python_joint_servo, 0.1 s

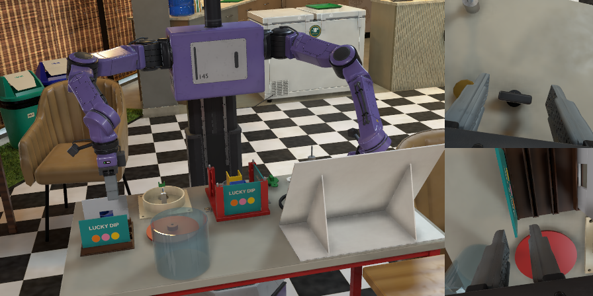R joints 96 53 69 70 -55 -89 -48, 597 -403 168, 3 0 -100, -100 1 -3, 26. L joints 86 35 50 53 -20 -113 46, 475 363 60, -61 1 -79, 1 100 0, 67. Torso joints 785. Base. Camera 1896 -327 770, -92 17 -36, 20 98 -5
right.servo_j([1.680, 0.921, 1.202, 1.214, -0.957, -1.546, -0.846])
right.gripper.move(0.026)
left.servo_j([1.503, 0.603, 0.874, 0.925, -0.355, -1.977, 0.806])
left.gripper.move(0.067)
torso.move(0.785)
base.move(0.000, 0.000, 0.000)

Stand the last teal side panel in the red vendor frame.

right.servo_j([1.606, 0.900, 1.206, 0.993, -0.936, -1.492, -1.059])
left.servo_j([1.503, 0.602, 0.874, 0.923, -0.354, -1.979, 0.805])
